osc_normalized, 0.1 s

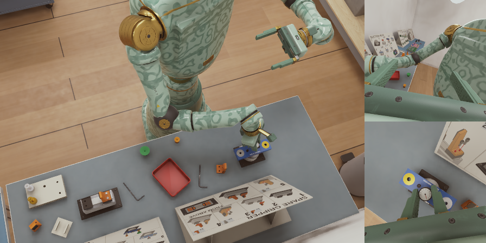R 502 -78 995, 35 13 -93, 35 -94 1, 25. L 326 65 1300, -37 -93 -7, -93 36 9, 110. Base. Camera 585 -659 2288, -25 31 -92, 69 72 5

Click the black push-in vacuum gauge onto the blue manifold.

[0.000, 0.000, -0.013, 0.000, 0.000, 0.000, 0.98, 0.000, 0.000, 0.000, 0.000, 0.000, 0.000, -1.00, 0.000, 0.000, 0.000]
